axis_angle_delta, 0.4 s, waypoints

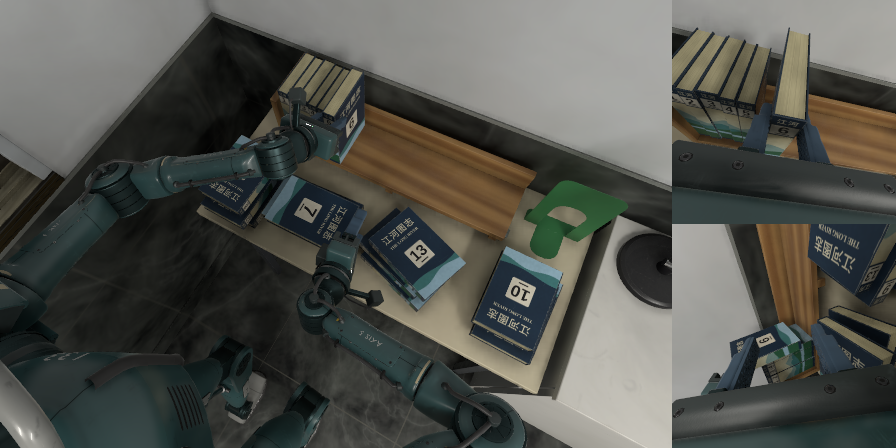R 519 -100 954, 92 12 -36, -36 -4 -93, 62. L 686 49 1018, 86 0 -51, 1 -100 0, 29. Base. Camera 265 -249 1695, 30 24 -92, 49 -87 -7

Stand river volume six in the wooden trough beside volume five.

right position: 0.0 0.1 -0.1; rotation: -0.61 0.10 0.79 0.4
left position: 0.7 1.1 -4.0; rotation: 0.62 -0.78 -0.13 0.4; gripper: 0.0
